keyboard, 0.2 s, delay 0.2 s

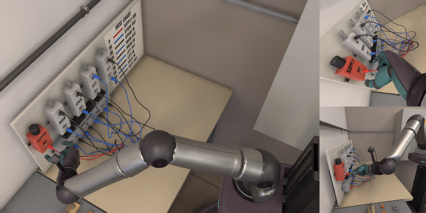R -386 1058 582, -78 40 48, 58 18 80, 42, tips 15 8 124, 15 87 125, 6 43 73, -10 41 63, -22 39 57. Base. Camera 1280, 0 80 59, 100 0 0

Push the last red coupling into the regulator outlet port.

> d36 r10 s17 i1 e1 l3 ring 0 0 1 little 0 0 1
